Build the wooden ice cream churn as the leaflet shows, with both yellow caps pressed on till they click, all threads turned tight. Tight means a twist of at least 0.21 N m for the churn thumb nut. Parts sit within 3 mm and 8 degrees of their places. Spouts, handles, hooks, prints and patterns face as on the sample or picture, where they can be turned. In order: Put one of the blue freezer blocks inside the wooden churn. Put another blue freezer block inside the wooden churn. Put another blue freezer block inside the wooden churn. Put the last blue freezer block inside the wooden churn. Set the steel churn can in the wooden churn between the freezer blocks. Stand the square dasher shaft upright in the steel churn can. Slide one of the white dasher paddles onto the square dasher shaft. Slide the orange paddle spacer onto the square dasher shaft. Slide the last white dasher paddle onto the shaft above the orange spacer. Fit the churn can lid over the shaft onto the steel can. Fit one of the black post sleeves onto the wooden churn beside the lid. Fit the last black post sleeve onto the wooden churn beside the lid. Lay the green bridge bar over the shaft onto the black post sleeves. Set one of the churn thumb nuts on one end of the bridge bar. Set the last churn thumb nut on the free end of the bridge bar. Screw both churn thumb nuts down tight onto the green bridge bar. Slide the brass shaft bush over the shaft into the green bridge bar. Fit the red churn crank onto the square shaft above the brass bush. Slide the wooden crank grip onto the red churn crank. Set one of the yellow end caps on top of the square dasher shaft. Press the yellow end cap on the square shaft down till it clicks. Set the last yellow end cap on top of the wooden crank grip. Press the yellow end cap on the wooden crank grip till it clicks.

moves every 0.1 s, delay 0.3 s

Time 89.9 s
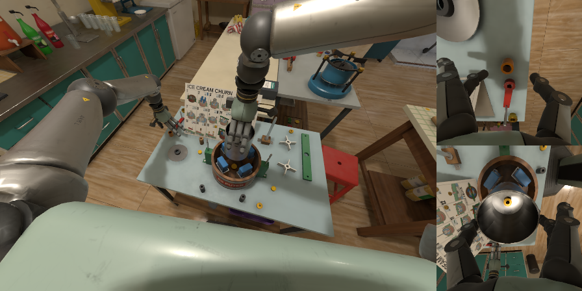C556 R518609339500600498474498403103t500437645i523586642m500557647r477578645e578508301 L423671398504600499408504540075t500547645i523404634m500454647r477398629e417565330

hold
hold
hold
R502498498
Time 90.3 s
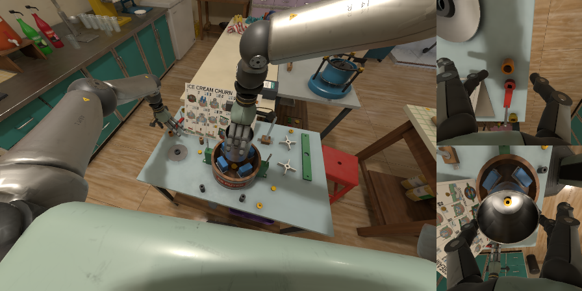C556 R518611338499600498474498403103t500437645i523586642m500557647r477578645e578510303 L423671398504600498408504540075t500547645i523404634m500454647r477398629e417566330

R503498498 L502498496
hold
hold
hold
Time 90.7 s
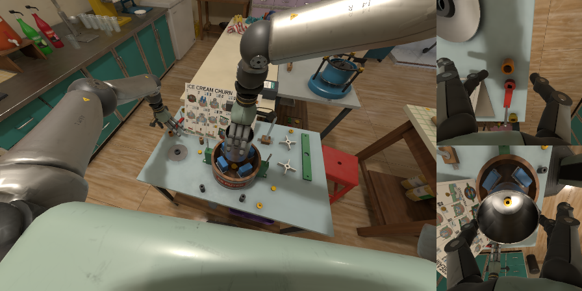C556 R519611338499600498474498403103t500437645i523586642m500557647r477578645e578510302 L423671398504600498408504540075t500547645i523404634m500454647r477398629e417565330

L501499498
hold
hold
hold
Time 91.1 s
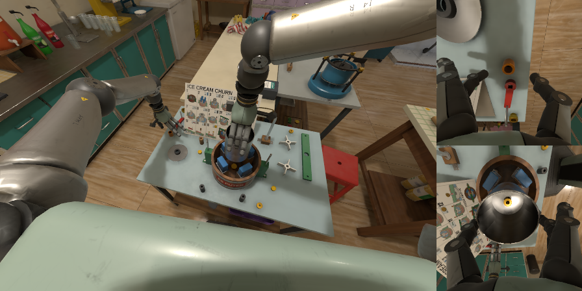C556 R519611338499600498474498403103t500437645i523586642m500557647r477578645e579510302 L423671397504600498408504540075t500547645i523404634m500454647r477398629e417565330

R502501498
R503504497499500500500
R503507497
R502508499
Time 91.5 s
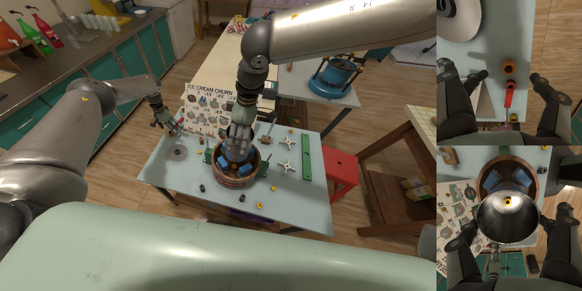C556 R519611338499600498474498403103t500437645i523586642m500557647r477578645e579510302 L423671397504600498408504540075t500547645i523404634m500454647r477398629e417565330

R502512499
R501517499
R501520498
R501519498
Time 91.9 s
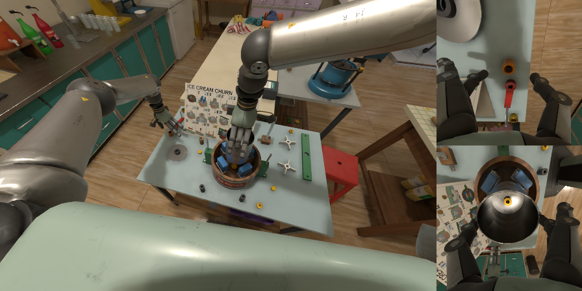C556 R519615338499600497474497403103t500437645i523586642m500557647r477578645e579512304 L423671397504600498408504540075t500547645i523404634m500454647r477398629e417565330

R501515498
R501510499
R501508498
R501508498501500499500
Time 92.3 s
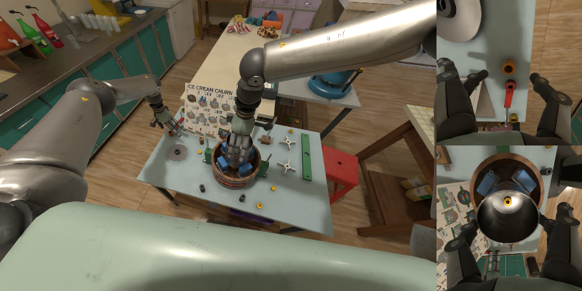C556 R520624338499600497474497403103t500437645i523586642m500557647r477578645e578517306 L423671397504600498408504540075t500547645i523404634m500454647r477398629e417565330

R501511499
R501515499500500500500e495509505
R501520499e495512506
R501524499e495516507
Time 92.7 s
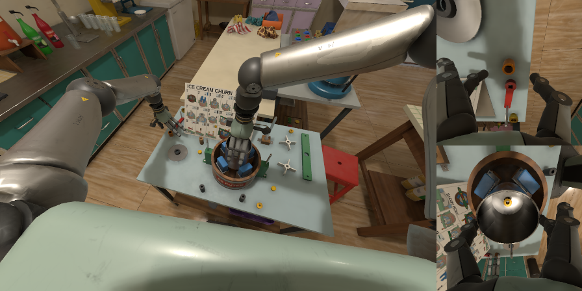C556 R520629338500600498474498403103t500437645i523586642m500557647r477578645e578520308 L423671397504600498408504540075t500547645i523404634m500454647r477398629e417565330

R501523498e496518507
R501520498e496516506
R501514499e496511504
R501508499e496508503
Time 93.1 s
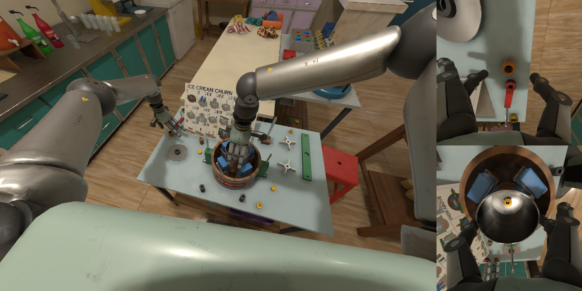C556 R520639338500600497474498403103t500437645i523586642m500557647r477578645e576525310 L423671397504600498408504540075t500547645i523404634m500454647r477398629e417565330

R501504499e498505502
R501504498e498505502
R501503498e497506502
R501502499e498504501
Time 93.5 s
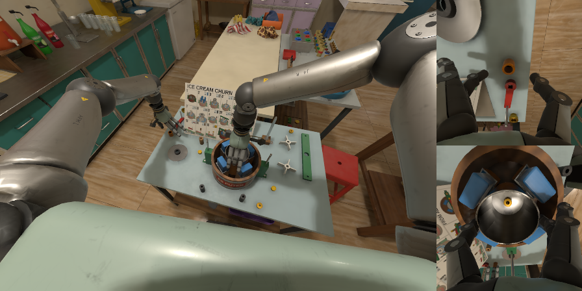C556 R520646338500600497474497403103t500437645i523586642m500557647r477578645e575530312 L423671397504600498408504540075t500547645i523404634m500454647r477398629e417565330

R500500499e498503501
Re498502501
hold
hold
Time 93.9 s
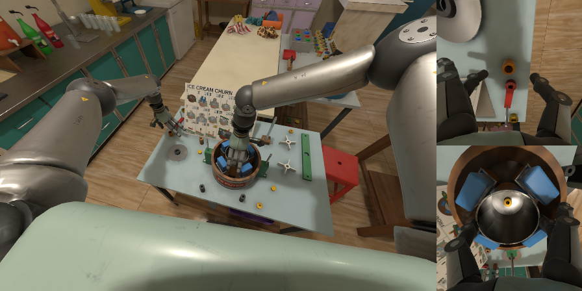C556 R520648338500600497474498403103t500437645i523586642m500557647r477578645e575532313 L423671397504600498408504540075t500547645i523404634m500454647r477398629e417565330

R501500499t500520502m500469499
Rt500507501m500489501
Rt500499500m500500501
Rm500501500
Rt500499500
R501499498m500500501
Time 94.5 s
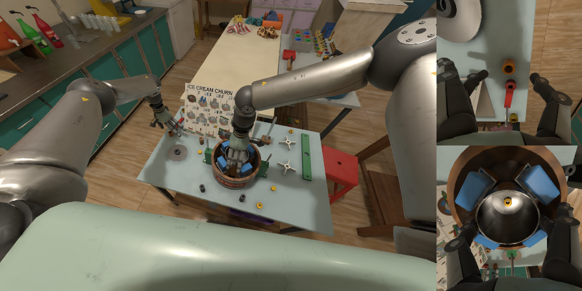C556 R519648338500600498474498403104t500436645i523586642m500558647r477578645e575532313 L423671397504600498408504540075t500547645i523404634m500454647r477398629e417565330

R501498498t500498500m500502500
R501496499t500493500i500505496m500508500r500508496
R501495499t500492500i500509494r500514492
R501494498t500496500i500513491r500514492
R501493498t500501500i500510492m500502499r500513491
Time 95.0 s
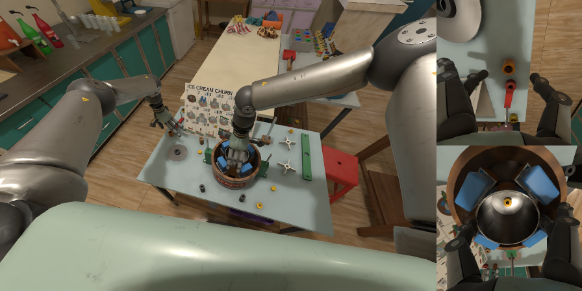C556 R520648338500600497474498403109t500434645i523586642m500561647r477578645e575532313 L423671397504600498408504540075t500547645i523404634m500454647r477398629e417565330

R501492499r500512491
R500494499i500504497r500509493
Rm500501500r500506495
R501499499
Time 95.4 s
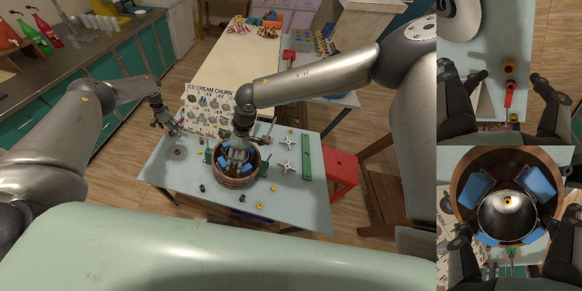C556 R520645338500600498474498403122t500428645i523597634m500568647r477593637e575531312 L423671397504600498408504540075t500547645i523404634m500454647r477398629e417565330

Ri500504496
Ri500504496r500502498
hold
R501495499t500504500m500496500r500502498
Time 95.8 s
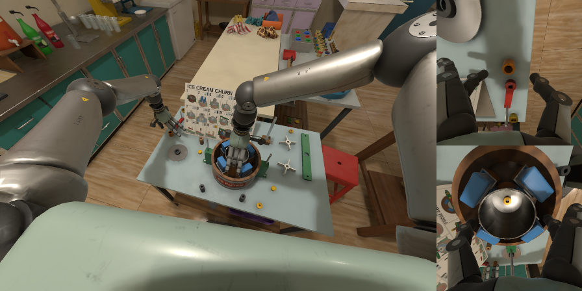C556 R520644338500600498474498403122t500430645i523599633m500569646r477601631e575530312 L423671397504600498408504540075t500547645i523404634m500454647r477398629e417565330

R501489500t500507500m500493500
R504482503t500510500m500490500
R508476508t500510500m500490500
R515475516t500508500m500489500e505485493
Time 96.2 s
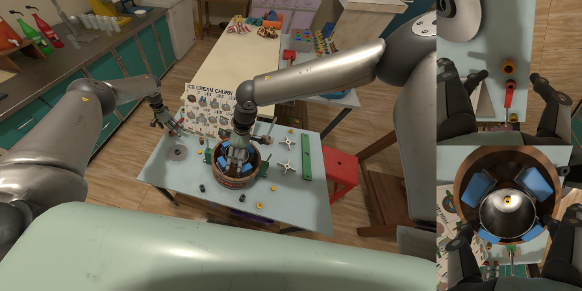C556 R520643338500600498474498403117t500432645i523598633m500567647r477600631e576530312 L423671397504600498408504540075t500547645i523404634m500454647r477398629e417565330

R522479525t500506500m500489500e505488494
R528484532499500501500t500505500m500489500e504494497
R530491535t500506500m500489500
R531496536t500507500m500488500
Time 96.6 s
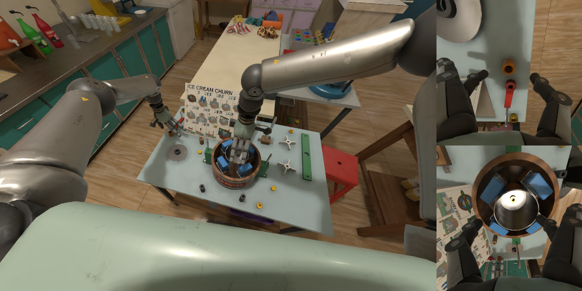C556 R524633344500600498474498403094t500442645i523598633m500554647r477600632e578524310 L423671397504600498408504540075t500547645i523404634m500454647r477398629e417565330

R531499537t500508500m500488500e498515506
R531500537500499500500t500509500m500488500e497523509
R531502536t500509499m500488500e492524510
R532503535t500509499m500494500e487525511
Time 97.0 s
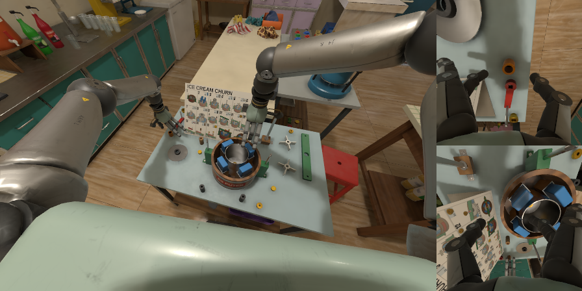C556 R537630360499600496474496403074t500448645i523598633m500540647r477600632e580523309 L423671397504600498408504540075t500547645i523404634m500454647r477398629e417565330

R533505532t500509500m500495500e483526511
R535508527500500500500t500509500m500496500e481526510
R537512521t500510500e484531509
R534514513t500512500
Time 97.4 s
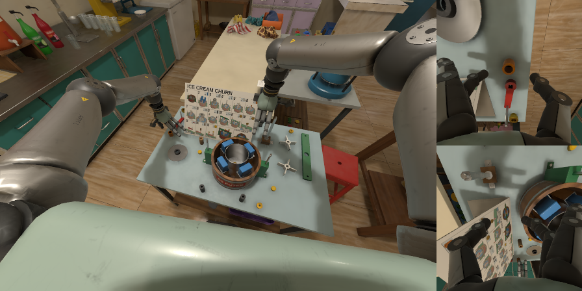C556 R550632376499600495475495403053t500458645i523598633m500529647r477600632e578532312 L423671397504600498408504540075t500547645i523404634m500454647r477398629e417565330

R529516504t500505499i500503497m500491498r500502498
R521513499t500501500i500504496m500499500r500503497
R515509496t500502500m500501500
R509506496t500503500
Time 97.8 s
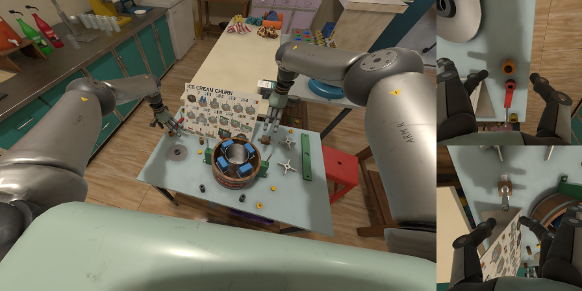C556 R565638385498600494475494403039t500469645i523598633m500525647r477600632e573543315 L423671397504600498408504540075t500547645i523404634m500454647r477398629e417565330

Rr500504496
hold
R500499497
Rt500501500
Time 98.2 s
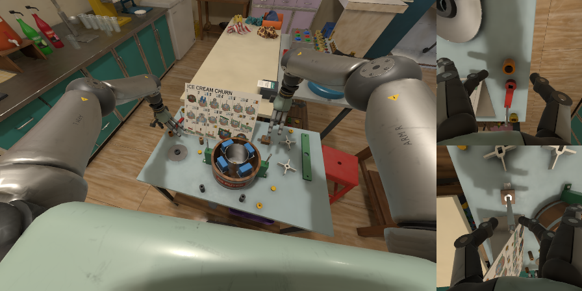C556 R571642385498600495475494403035t500471645i523598633m500524646r477599632e576546315 L423671397504600498408504540075t500547645i523404634m500454647r477398629e416565330

hold
hold
hold
hold
R500500497
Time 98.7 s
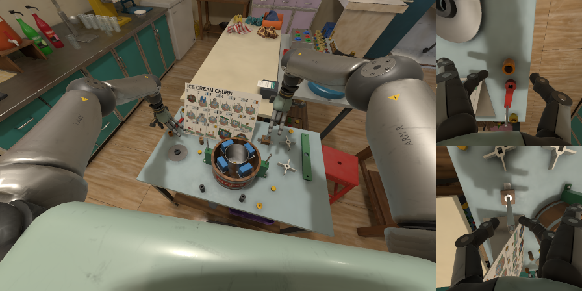C556 R570642384498600495475495403034t500473645i523598633m500525646r477599632e576546315 L423671397504600498408504540075t500547645i523404634m500454647r477398629e417565330

hold
hold
R501499497
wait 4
R500503496500501500500t500503500m500497500r500503497
R500507495500503500500t500505500m500496500
R501512495500503500500m500496500
R501514496500502500500t500505500m500496500
R500512497t500505500m500496500
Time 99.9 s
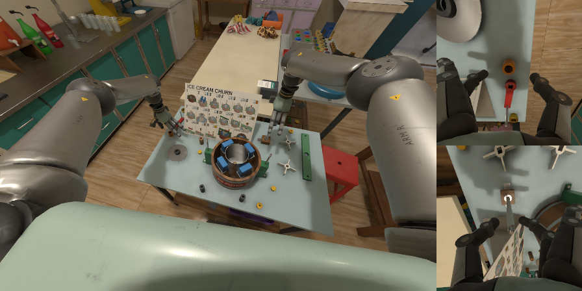C556 R570642384498600495474495403033t500473645i523598633m500524646r477599632e576546315 L423671397504600498408504540075t500547645i523404634m500454647r477398629e417565330

R500508498m500496500
Rt500504500m500496500
Rt500504500m500496500
Rt500504500m500496500
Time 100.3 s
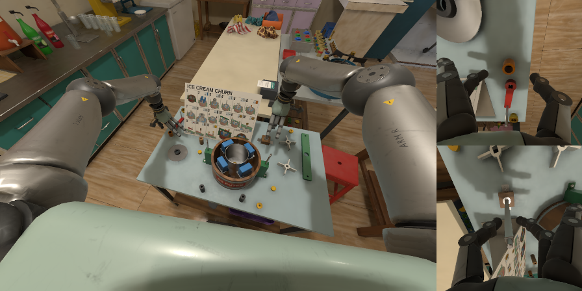C556 R570648383498600494471494404023t500479645i523598633m500519646r477599633e576550315 L423671397504600498408504540075t500547645i523404634m500454647r477398629e417565330

Rt500504500m500496500
Rt500504500m500496500
Rt500504500m500496500
Rt500499500m500499500
